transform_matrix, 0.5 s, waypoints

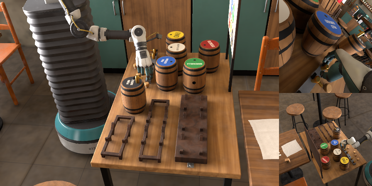R 431 -486 39, 0 0 -100, 7 -100 0, 27, tips 15 26 124, 24 68 125, 6 67 125, -10 40 66, -21 39 59. Base. Camera 345 -1784 918, 2 80 -60, 99 -10 -10
matrix: 0.997 0.073 0.000 0.431 0.073 -0.997 -0.001 -0.486 0.000 0.001 -1.000 0.039; gripper: 0.027; thumb: 0.015 0.026 0.124; index: 0.024 0.068 0.125; middle: 0.006 0.067 0.125; ring: -0.010 0.040 0.066; little: -0.021 0.039 0.059
base: 0.000 0.000 0.000

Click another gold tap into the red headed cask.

matrix: 0.997 0.073 0.002 0.431 0.073 -0.997 -0.002 -0.486 0.002 0.002 -1.000 0.038; gripper: 0.018; thumb: 0.015 0.031 0.124; index: 0.024 0.065 0.125; middle: 0.006 0.062 0.125
